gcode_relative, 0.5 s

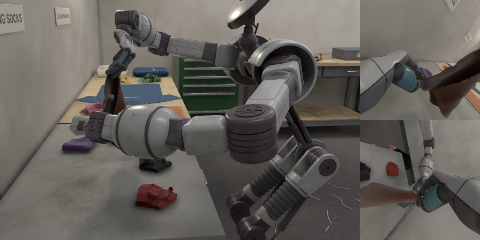R 684 58 1182, 57 28 -77, -44 90 0, 0, tips 23 51 152, 30 72 154, 6 69 152. L 742 145 993, -28 -84 -46, -95 32 -1, 0, tips 22 -49 152, 30 -69 154, 6 -66 153. Base. Camera 586 1332 1394, -12 -95 -30, -99 12 1

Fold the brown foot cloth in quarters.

T1 G91 G1 X-4.5 Y11.2 Z-4.4 A1.4 B-3.2 C-3.3 S0.0
T2 G91 G1 X20.3 Y12.4 Z9.5 A6.2 B-1.5 C-13.6 S0.0
